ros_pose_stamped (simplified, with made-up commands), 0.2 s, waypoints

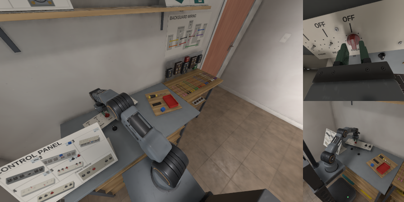R 644 154 109, 1 0 -100, 27 -96 0, 30. Base. Camera 8 122 750, 59 -39 -71, -54 -84 0
pose: {position: {x: 0.6441, y: 0.1537, z: 0.1087}, orientation: {x: -0.990, y: -0.138, z: -0.003, w: 0.002}}
gripper: {position: 0.0300}
base: {forward: 0.0000, left: 0.0000, turn_left: 0.000}

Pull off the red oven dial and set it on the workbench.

pose: {position: {x: 0.6440, y: 0.1535, z: 0.1047}, orientation: {x: -0.990, y: -0.139, z: -0.004, w: 0.002}}
